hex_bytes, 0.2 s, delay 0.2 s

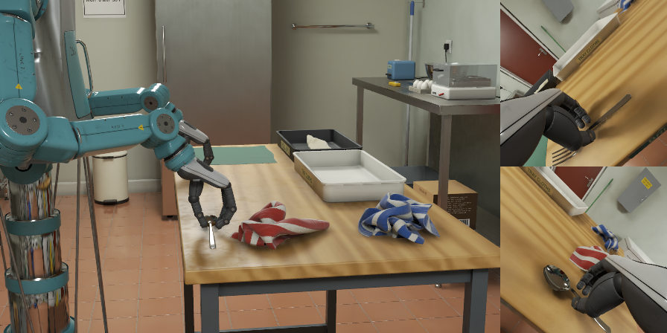R -83 412 1393, -1 100 0, 99 1 12, 15, tips 15 32 124, 21 63 125, 4 62 125. L -155 417 1926, -1 100 0, -99 -1 -13, 15, tips 15 -33 124, 21 -62 125, 4 -64 125. Base. Camera 437, 0 21 98, 100 1 0

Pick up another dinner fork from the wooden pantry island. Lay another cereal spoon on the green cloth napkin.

800800800800800800DBA7FF7E980B8007FF80B800818807800800800800800800DA580280F80C80080E80A80081C800800800800
